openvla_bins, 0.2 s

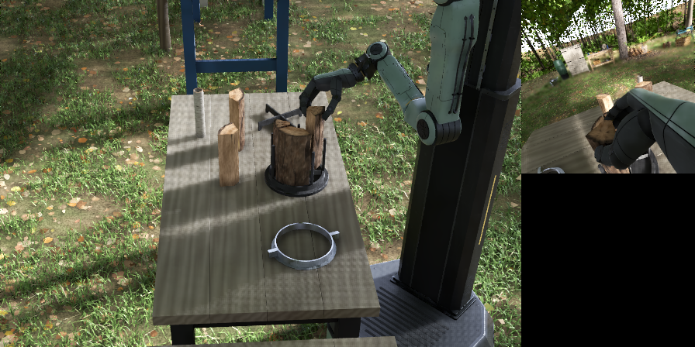R 167 -188 2205, -36 92 -17, -88 -27 39, 46, tips 19 23 149, 27 88 150, 5 88 150, -16 80 145. Base. Camera 1412, 0 -81 -59

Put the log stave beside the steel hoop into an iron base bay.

128 143 139 128 128 128 70 128 128 128 128 128 128 128 128 128 128 128 128 128 128 128
